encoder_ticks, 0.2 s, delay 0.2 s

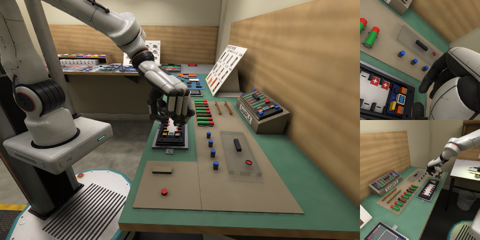R joints -12 -8 125 -37 36 15, 554 62 889, 1 -20 -98, 100 7 0, 10, tips 24 44 154, 25 89 157, 8 61 105, -14 57 94, -30 56 84. Torso joints 347. Base. Camera 749 -343 1143, -32 83 -46, 93 37 1
1910,1951,3467,1630,2456,2218,10,24,44,154,25,89,157,8,61,105,-14,57,94,-30,56,84,347,0,0,2048

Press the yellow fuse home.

1944,1933,3491,1800,2376,1926,10,24,44,154,25,89,156,8,62,105,-14,57,94,-30,56,84,347,0,0,2048
